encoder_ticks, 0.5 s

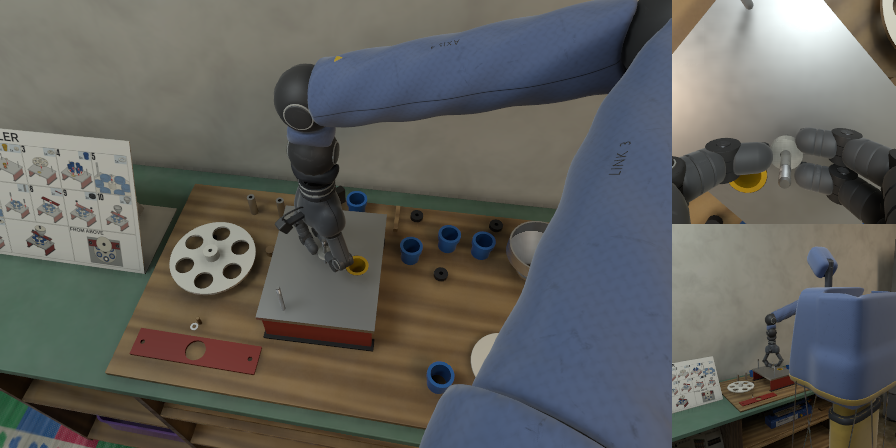R joints 99 34 -115 114 -70 1 133, 659 -142 138, -4 -1 -100, 81 59 -4, 17, tips 0 -20 158, 15 18 160, -15 20 160. Torso joints 833. Camera 141 -215 907, 61 6 -79, 4 -100 -4
3178,2429,738,3345,1254,2059,3557,17,0,-20,158,15,18,160,-15,20,160,833

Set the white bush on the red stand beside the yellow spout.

3154,2426,732,3335,1265,2033,3550,2,0,-17,156,15,17,159,-15,16,158,833
